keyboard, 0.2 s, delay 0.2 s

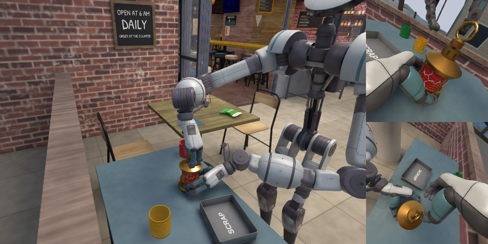R 41 499 764, -8 96 28, 26 30 -92, 50, tips 19 21 153, 34 91 155, 10 91 154. L 53 668 809, -77 55 31, 38 1 93, 87, tips 25 -5 153, 35 -110 154, 11 -114 154. Camera 694, 1 41 91, 100 -2 0

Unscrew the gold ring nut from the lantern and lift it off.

R> d11 w11 q1 x5 thumb 1 1 0 L> x14
